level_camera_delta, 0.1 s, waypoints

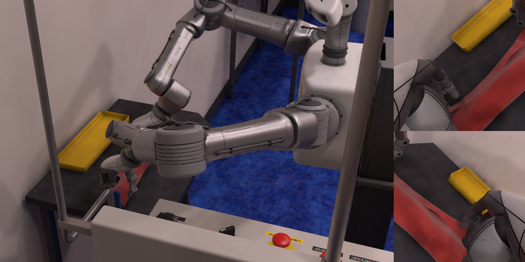R -167 1025 1479, 0 100 0, -100 0 10, 43, tips 12 10 131, 16 92 133, 7 47 80, -11 44 71. L -222 1025 1288, 0 100 0, 90 0 -44, 43, tips 12 -10 131, 16 -91 133, 7 -47 80, -11 -43 71. Base. Camera 1067, 0 54 84, 100 -1 0

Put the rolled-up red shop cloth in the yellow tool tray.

R499513500500500498499t500499500i500499500m500500500r500500499 L499513500499500498500t500500500i500500500m500500500r500500500 B501500500
